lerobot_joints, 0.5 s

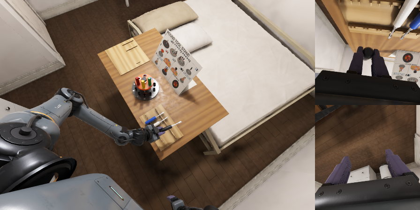R joints 43 49 -120 123 -36 -44 -1, 63 -173 171, -20 15 -97, -60 -80 0, 80. L joints 23 43 -98 100 29 -36 50, 347 113 145, 62 -31 -73, 45 89 0, 23. Torso joints 746. Base. Camera 204 34 1013, 29 22 -93, 61 -79 0
{"right_j1.pos": 43.3, "right_j2.pos": 49.4, "right_j3.pos": -120.3, "right_j4.pos": 123.3, "right_j5.pos": -36.3, "right_j6.pos": -43.5, "right_j7.pos": -1.3, "right_grip.pos": 85, "left_j1.pos": 23.4, "left_j2.pos": 43.3, "left_j3.pos": -98.0, "left_j4.pos": 100.5, "left_j5.pos": 29.1, "left_j6.pos": -36.2, "left_j7.pos": 50.5, "left_grip.pos": 24, "t1.pos": 746.2, "forward.pos": 0.0, "left.pos": 0.0, "turn_left.pos": 0.0}

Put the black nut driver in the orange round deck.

{"right_j1.pos": 43.3, "right_j2.pos": 49.3, "right_j3.pos": -120.3, "right_j4.pos": 123.1, "right_j5.pos": -36.4, "right_j6.pos": -43.5, "right_j7.pos": -1.2, "right_grip.pos": 85, "left_j1.pos": 39.6, "left_j2.pos": 49.0, "left_j3.pos": -88.5, "left_j4.pos": 104.6, "left_j5.pos": -17.5, "left_j6.pos": -34.0, "left_j7.pos": 69.0, "left_grip.pos": 0, "t1.pos": 746.6, "forward.pos": 0.3, "left.pos": 0.1, "turn_left.pos": 0.0}
